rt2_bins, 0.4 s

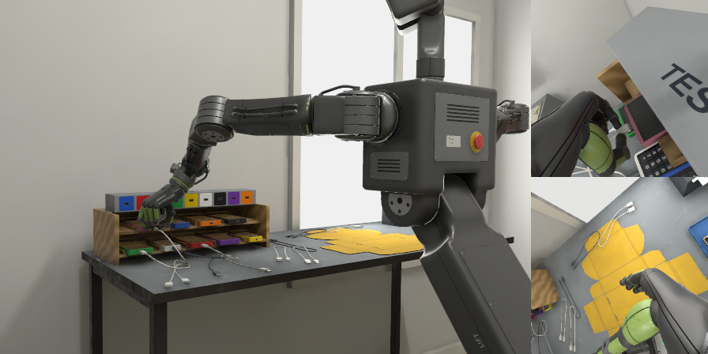R 470 -418 270, -4 91 -42, 55 -33 -77, 96, tips 15 -12 123, 21 106 124, 4 106 125, -13 107 122, -28 104 102. L 591 433 84, 7 2 -100, -4 -100 -3, 2, tips 18 -34 107, 18 -56 108, 7 -45 62, -10 -43 56, -22 -42 51. Base. Camera -732 999 303, 81 -58 -5, -58 -82 1

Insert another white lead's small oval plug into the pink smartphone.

0 128 128 128 128 128 128 0 128 128 128 128 128 128 128 128 128 128 128 128 128 128 128 131 127 128 125 127 138 255 128 128 128 128 128 128 128 128 128 128 128 128 128 128 128 128 128 128
